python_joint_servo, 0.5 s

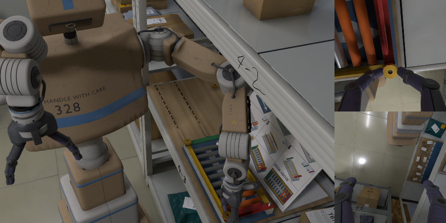R joints 150 9 -122 83 -85 59 59, 368 -180 453, 0 0 -100, 0 100 0, 126, tips 0 -74 146, 0 74 147. L joints 92 25 -121 70 -62 11 -58, 464 292 68, 0 0 -100, 96 -27 0, 23, tips 0 20 145, 0 -19 146. Torso joints 549. Base. Camera 958 -198 1046, -68 37 -64, 48 88 0
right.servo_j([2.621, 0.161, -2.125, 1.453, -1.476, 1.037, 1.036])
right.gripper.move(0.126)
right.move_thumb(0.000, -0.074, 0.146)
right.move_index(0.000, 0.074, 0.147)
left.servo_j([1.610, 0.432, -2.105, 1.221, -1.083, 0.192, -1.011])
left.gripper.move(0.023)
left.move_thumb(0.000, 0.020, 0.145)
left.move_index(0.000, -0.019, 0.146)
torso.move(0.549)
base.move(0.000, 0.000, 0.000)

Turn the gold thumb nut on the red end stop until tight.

right.servo_j([2.616, 0.167, -2.117, 1.462, -1.473, 1.028, 1.046])
left.servo_j([1.651, 0.418, -2.207, 1.254, -0.997, 0.237, -2.042])
left.gripper.move(0.008)
left.move_thumb(0.000, 0.008, 0.141)
left.move_index(0.000, -0.002, 0.139)
torso.move(0.551)
